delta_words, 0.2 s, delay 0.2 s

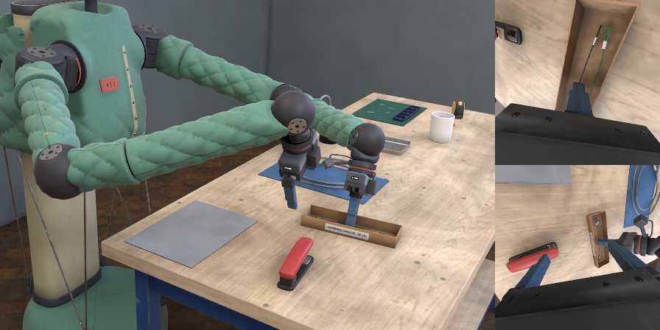R 141 546 1240, 18 90 39, 38 -43 82, 110. L 282 696 1354, -17 90 -40, 36 44 82, 0. Camera 720, 1 38 93, 100 -4 0

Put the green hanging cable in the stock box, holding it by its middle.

R right 0 L left 1 open 1
